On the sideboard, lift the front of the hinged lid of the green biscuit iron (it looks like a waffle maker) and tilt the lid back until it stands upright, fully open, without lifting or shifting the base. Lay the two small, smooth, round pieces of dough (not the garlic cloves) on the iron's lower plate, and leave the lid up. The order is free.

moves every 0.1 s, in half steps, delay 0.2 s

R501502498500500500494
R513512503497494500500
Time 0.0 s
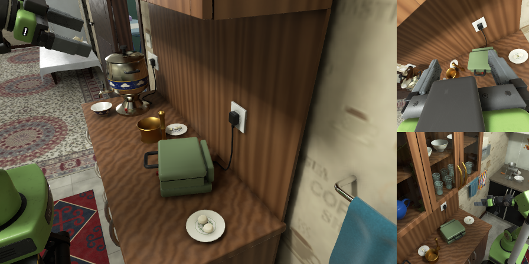C532 R434534408573544552539535415094e331517364

R531526509497488500485
R551550519493480500500
R563572530487474500491
R561588539482472501500
R553600546477472497492
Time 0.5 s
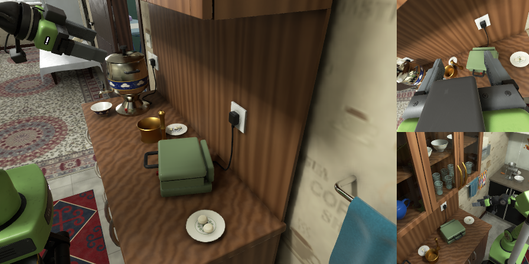C532 R442542411567547558549531418072e339513363

R540606546475472496500
R528612546472474494492
R517616543470474493500
R508618542466472492493
R500620540464470490500
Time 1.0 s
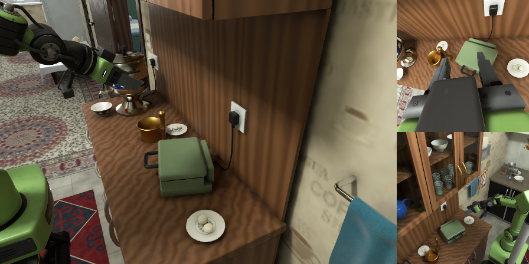C532 R453569424553559561569512429054e368506364

R490620536464470488496
R484620531461468485500
R479618524459464484500
R475610516461464482500
R473602509460464480500
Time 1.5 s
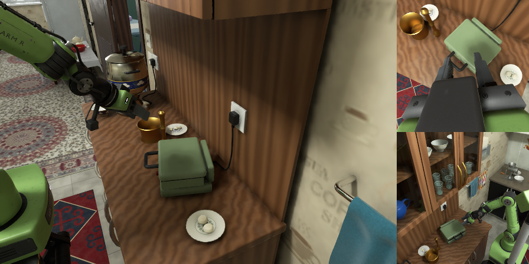C532 R452601434543573552586483453043e394510371

R472590504462466481500
R473580502465466483500
R478564499471470485500
R484550495477476487500
R486536495483482489500
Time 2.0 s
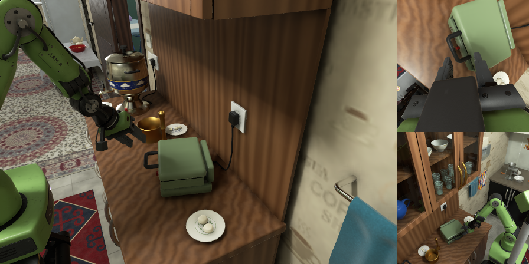C532 R446626437541582539591458494043e409520387

R491524496489488491500
R494516495494492495500
R495510496497496498500
R498506496498498499500
R498504496498498499500
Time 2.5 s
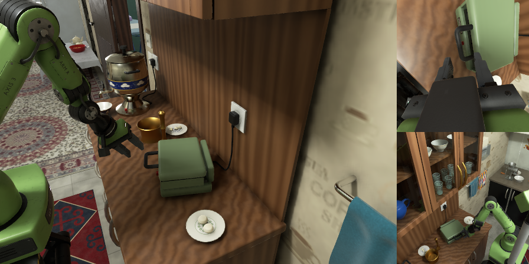C532 R443634437542584535587452511043e412525394

hold
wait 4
R498502496
hold
R498502496
hold
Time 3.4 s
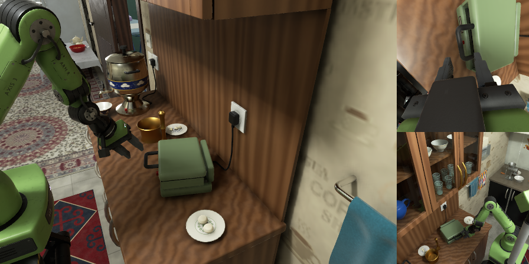C532 R443634436542584534586451513043e412525395

hold
R507522508500500500497
R515544519500500500495
R522556524
R523556525
R520548520
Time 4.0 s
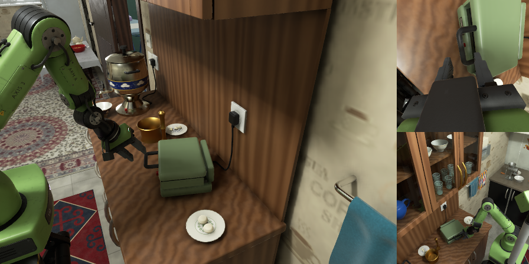C532 R445641439542584534586451513043e415530399

R516542515
R513532510e521530509
R511520506
R506510502500502500500
hold
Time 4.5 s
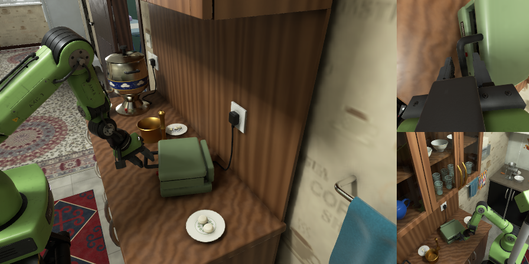C532 R450652444542584534586451513038e423542405

hold
R498502496500500500474
hold
hold
hold
hold
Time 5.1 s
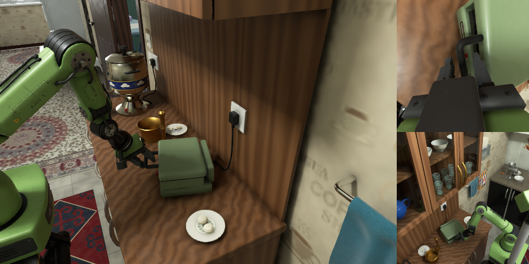C532 R451653445543584534586451512038e424543405

hold
R498496499
R497480498
R498458499501500498500
R501438498502500497500
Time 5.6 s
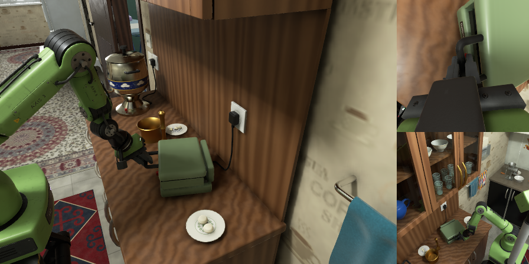C532 R451652445542584533587451513014e424543405

R508424499
R516416499501502496500
R524414501500502493500
R535416504503502492500
R543416503503502492500
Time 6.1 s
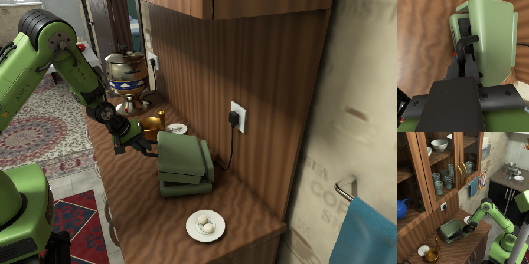C532 R452636445543583534586450513014e416530398

R552422504502500491500
R559428505502500491500
R568432507503502490500
R572438507503502490500
R580444508503500490500
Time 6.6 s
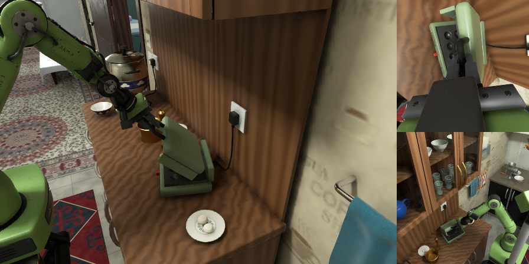C532 R462614446548580535583445512014e409521389

R582452508501500488500
R584460509501500488500
R584466509501500488500
R581474509503500487500
R575482507503500487500
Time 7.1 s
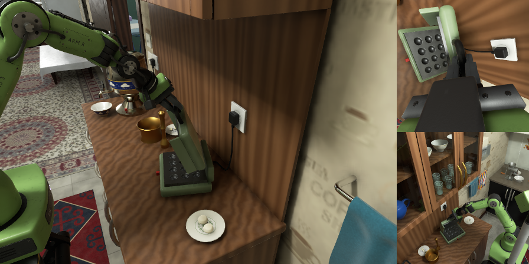C532 R483600449555575535578438511014e412522388

R564490506503498490500
R555494504502498491500
R543498503500500493500
R532498502500500493500
R520500500
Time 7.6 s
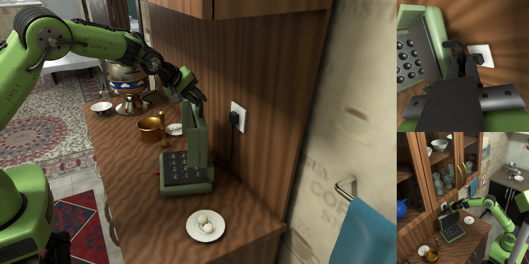C532 R502595452562570537572431510014e420530391

R513500500501498496520
hold
hold
R500500497
hold
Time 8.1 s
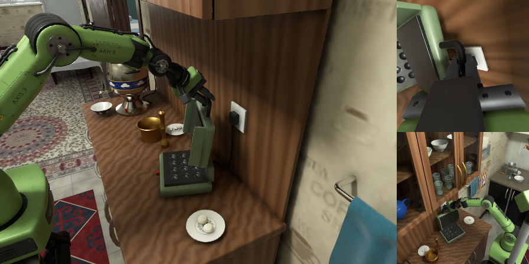C532 R507595453564567537569429510014e423532393

hold
hold
hold
R481482488
R464464478502502501500
R445452463503506502500e458450463
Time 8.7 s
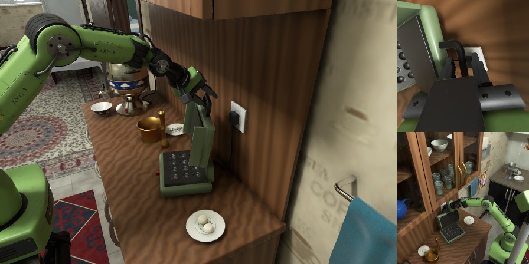C532 R507595453564567537569428510034e423532393

R436460451506512502503
R438494440514526505500
R443534433520540510500
R450560434524548511500
R455572438524550511500
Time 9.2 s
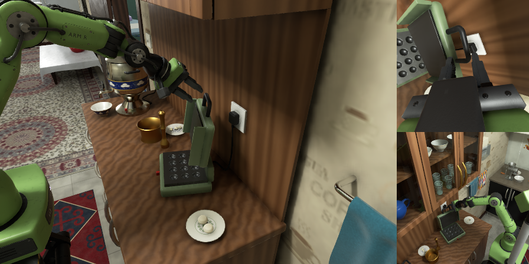C532 R494587442567566534571429498034e411520384

R459574438524550511500
R462574438524548511503
R467574437524550508500
R475572438524550508500
R483570439525550507500
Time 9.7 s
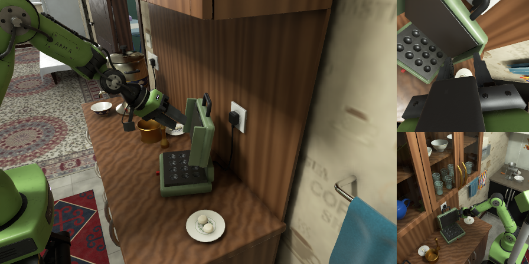C532 R482605426572567518566442452040e409519385

R492570438525550507500
R502570438526550505500
R509568439525550504503
R518566441526550502500
R528564441527550501500
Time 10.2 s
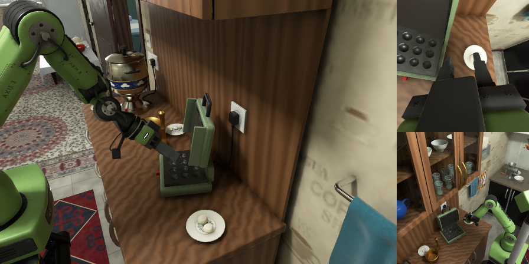C532 R479623410572570500537462415040e417527392

R535562441526548499500
R541562440524548501500
R543556447523546500500
R542550452521542499500
R535542461517534498500
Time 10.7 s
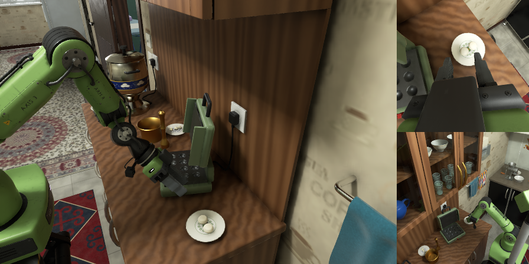C532 R487641395567572485494484401043e430541393

R527534468513526500500
R518524476508518499500
R512514484507512498500
hold
R500502497
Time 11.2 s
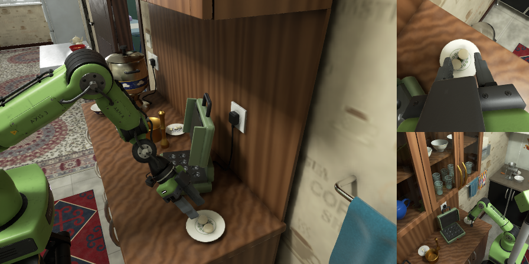C532 R496651385562575476465498406043e438551390

hold
hold
R508518496500504500500
R519534495500506500500
R525544494500508500500
R524546491500508500497
